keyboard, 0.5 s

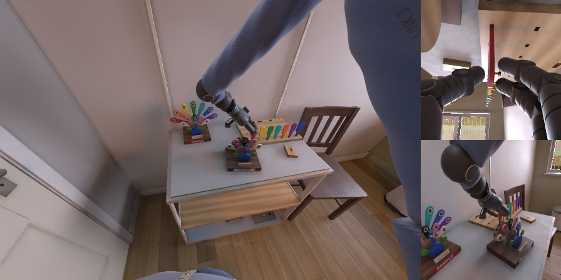R 232 455 606, 68 72 14, -18 -3 98, 15, tips 0 -19 176, 15 18 178, -15 18 178. Base. Camera 1335, 0 66 75, 100 0 0

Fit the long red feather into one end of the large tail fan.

> d1 f1 x15 thumb 0 5 1 index 0 -4 0 middle 0 -6 0
